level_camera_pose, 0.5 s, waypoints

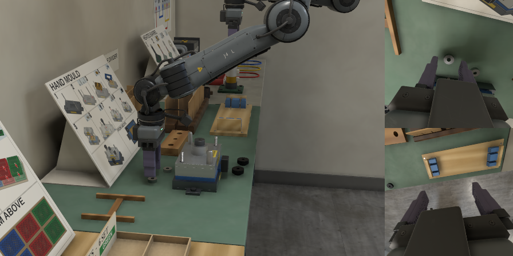R 139 252 1670, 0 100 0, 14 0 99, 94. L -100 498 1187, 0 100 -1, 16 1 99, 46. Base. Camera 536, 0 31 95, 100 -1 0
R535563667500600500514500599094 L475624547500600499516501599046 B500500500

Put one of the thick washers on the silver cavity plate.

L475630547500600500516500599006
